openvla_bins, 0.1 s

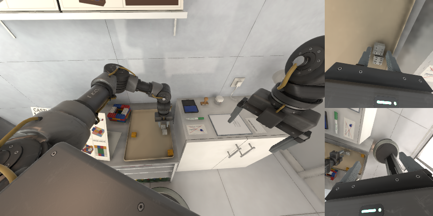R 263 72 321, 0 69 73, 60 58 -55, 110. L 8 122 766, 0 68 73, 100 -4 3, 42. Base. Camera 686, 0 -68 -73

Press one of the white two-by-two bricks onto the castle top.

128 128 128 128 128 128 255 128 132 131 128 128 128 98 128 128 128
